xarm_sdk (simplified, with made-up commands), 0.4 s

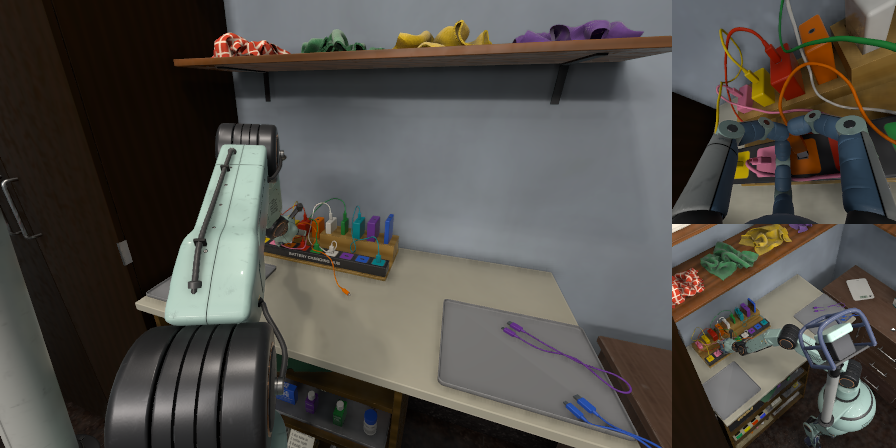R 715 344 83, 82 22 -52, -34 -54 -77, 4, tips 0 -2 132, 13 5 132, -12 5 132. Base. Camera -150 -185 551, 85 35 -40, 38 -93 0
arm.set_servo_cartesian([715.4, 344.3, 83.3, -124.1, -21.6, -61.2])
arm.set_gripper_position(24)
arm.move_thumb(0.0, -2.4, 132.3)
arm.move_index(13.2, 5.5, 132.3)
arm.move_middle(-12.1, 5.4, 131.8)
base.move(0.0, 0.0, 0.0)

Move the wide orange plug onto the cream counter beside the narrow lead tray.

arm.set_servo_cartesian([715.5, 344.5, 85.4, -124.1, -21.6, -61.2])
arm.set_gripper_position(0)
arm.move_thumb(0.0, 4.2, 127.4)
arm.move_index(2.4, 1.3, 125.4)
arm.move_middle(-3.3, 1.5, 125.9)
base.move(0.0, 0.1, 0.0)
